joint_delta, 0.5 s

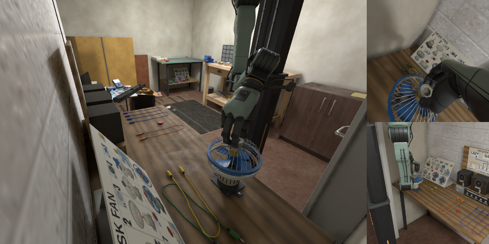R joints -67 9 112 -23 -92 35, 342 455 1006, 0 0 -100, 90 43 0, 35, tips 19 26 148, 31 81 150, 8 81 150, -14 52 67. Torso joints 773. Camera 653 840 1301, -27 -85 -46, -96 29 3

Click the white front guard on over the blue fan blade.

R501497493501509503485t502529492i498485496m499486495r500500500
